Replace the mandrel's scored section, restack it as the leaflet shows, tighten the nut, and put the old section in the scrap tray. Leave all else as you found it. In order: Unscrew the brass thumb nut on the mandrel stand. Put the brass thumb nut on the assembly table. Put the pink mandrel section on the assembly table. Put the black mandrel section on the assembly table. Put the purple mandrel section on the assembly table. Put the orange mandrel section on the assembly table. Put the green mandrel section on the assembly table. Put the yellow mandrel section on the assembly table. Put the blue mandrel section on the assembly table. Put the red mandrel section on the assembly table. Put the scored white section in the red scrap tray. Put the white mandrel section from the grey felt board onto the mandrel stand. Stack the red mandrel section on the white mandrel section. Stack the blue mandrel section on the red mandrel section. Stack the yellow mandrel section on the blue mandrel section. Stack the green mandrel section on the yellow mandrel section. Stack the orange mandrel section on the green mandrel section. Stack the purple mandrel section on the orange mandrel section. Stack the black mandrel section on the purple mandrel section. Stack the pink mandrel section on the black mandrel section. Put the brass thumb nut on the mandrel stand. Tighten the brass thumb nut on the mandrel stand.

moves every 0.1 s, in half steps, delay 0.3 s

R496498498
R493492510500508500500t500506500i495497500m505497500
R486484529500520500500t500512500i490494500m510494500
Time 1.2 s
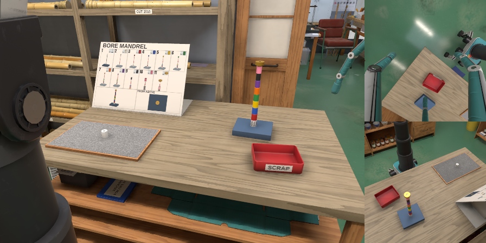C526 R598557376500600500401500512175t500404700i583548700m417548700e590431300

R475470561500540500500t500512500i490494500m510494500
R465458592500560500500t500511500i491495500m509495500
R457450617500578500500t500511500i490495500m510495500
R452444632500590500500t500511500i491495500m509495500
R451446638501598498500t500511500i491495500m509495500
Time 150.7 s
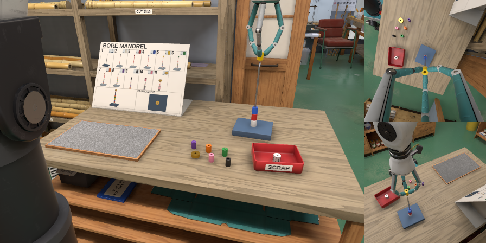C526 R561548463500600500545500589014t500486698i511506698m488506698e566486371

R497504501
R497506501
R498512499
R496520498
R497546496
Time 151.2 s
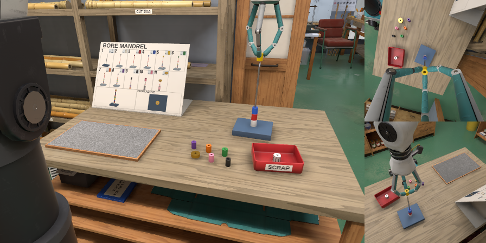C526 R561548464500600500545500589014t500485698i511506698m488506698e565487372

R496576498
R496608498
R496626498
R496634498t500514495i486489493m516489493
R496630498
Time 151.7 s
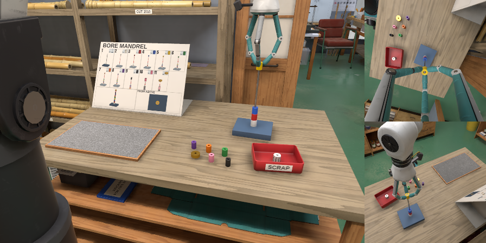C526 R561558464500600500546500589014t500485698i510506698m488506698e564489371

R496608498
R496578498
R496542498
R497518496
hold
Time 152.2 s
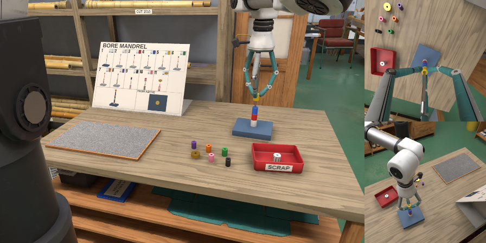C526 R561584464500600499545500589014t500485698i510506698m488505698e558499372

hold
hold
R496498498500504500500t500511496i490491495m512492495e499494506
R496498498500508500500t500504499i497497499m504497499
R496498498500510500500t500499500i501500500m499500500
R497494496500506500500t500499500i501501500m499500500
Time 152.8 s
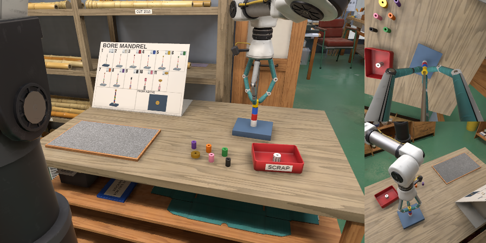C526 R561588464500600500546500589014t500485698i510506698m488506698e556501372

R492474489500498500500t500498500i502501500m499501500
R487454476500492500500t500498500i502501500m499501500
R470450443500492500500t500494500i506503500m495503500
R451466412t500492501i509505501m492506500
R432502392t500493501i509505501m492506500
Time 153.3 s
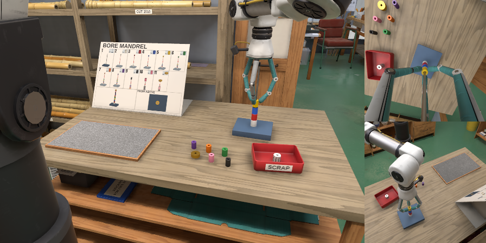C526 R561586463500600500548500588020t500483698i513507698m485507699e557500372

R423534389m496503501
R415566396t500498500m499501500e521532428
R411586404
R412592411
R418590418
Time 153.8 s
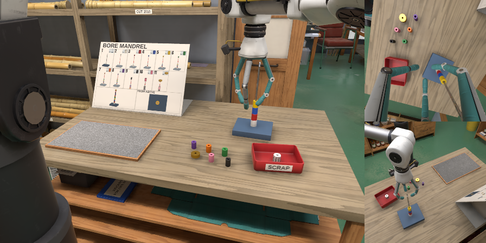C526 R549585445501600500546499589041t500474699i523513699m476514700e567503357

R428578428
R441562443
R463538462
hold
hold
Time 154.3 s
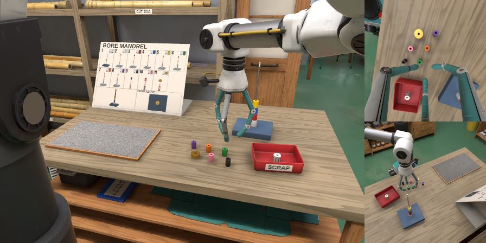C526 R533603428500600500546500589042t500473699i523513699m476514699e567511346

R496498498
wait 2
R501512498t500505500i496498500m504498500
R502524496t500511500i491495500m509495500
R502532496t500512500i490494500m510494500
R502528496t500505500i491495500m510494500
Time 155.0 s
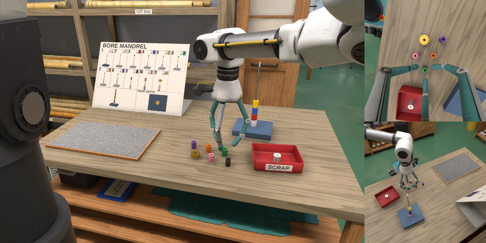C526 R530607425500600500546500589042t500473699i523513699m476514699e566513343

R499518497t500505500i496498500m504498500
Rt500501500i499500500m501500500
Rt500507498i492496497m507496497
Rt500512495i485490493m515491493
Rt500515494i480487491m520489491
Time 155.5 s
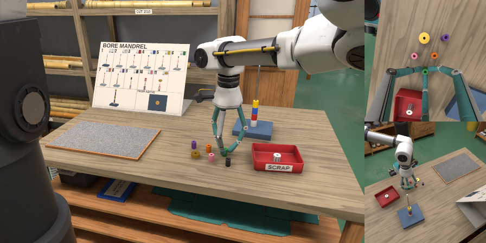C526 R530612425500600500546500589017t500485700i513507699m488507699e564515343

Rm519490492
R498492499
R498484499i480488491
R500456500m518491493
R501426503
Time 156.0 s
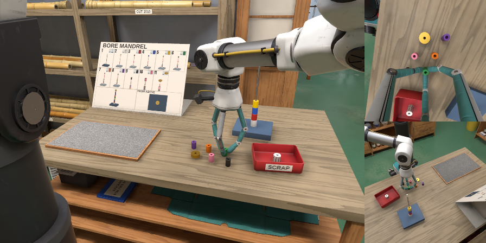C526 R530613424500600500546500589013t500488698i512507699m489506698e564515343

R514390518e531456509
R525368532e532446520
R538356550e529440532
R545356559
R549356564
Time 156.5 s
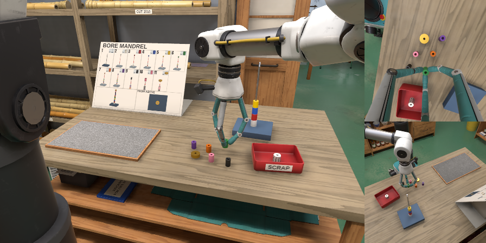C526 R531603425500600500546500589013t500488698i512508699m489506698e567512343

R551356565i480487491m519492492
R551356565
R550358566
R552364567
R556376572
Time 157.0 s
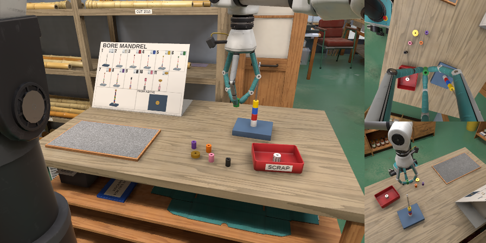C526 R540574437500600500546500589013t500488698i512508699m489506698e572500351

R564408580
R566444585
R556488572
R541516553
R523522527
